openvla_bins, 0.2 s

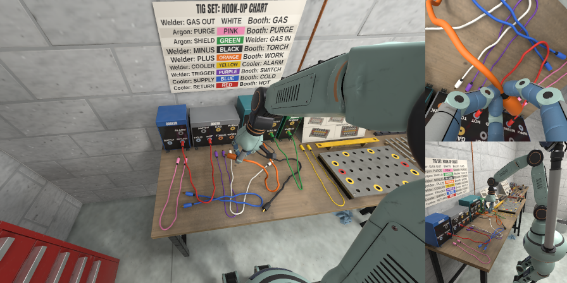R 105 57 593, -17 63 76, -98 1 -22, 2, tips 0 -3 146, 14 11 146, -7 3 142. Base. Head -8 46. Camera 685, 0 -69 -72

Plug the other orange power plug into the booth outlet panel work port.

149 104 109 129 161 166 36 128 128 128 128 128 128 128 128 128 128 128 128 128 128
